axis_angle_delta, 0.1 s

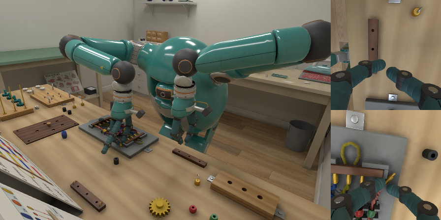R 450 45 35, 10 2 -99, 97 20 11, 48, tips 0 -9 146, 12 104 128, -12 8 147. L 381 243 93, -7 0 -100, 100 0 -7, 48, tips 0 9 145, 12 -9 146, -12 -103 128. Base. Camera 851 517 434, -73 -54 -42, -60 80 4

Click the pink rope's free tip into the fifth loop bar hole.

right position: 0.1 0.0 -0.4; rotation: 0.00 0.00 1.00 4.2; gripper: 4.6; thumb: 0.0 0.2 -0.1; index: 0.0 0.0 0.0; middle: 0.0 0.0 0.0
left position: 0.0 0.0 0.0; gripper: 4.8; thumb: 0.0 0.0 0.0; index: 0.0 0.0 0.0; middle: 0.0 0.0 0.0
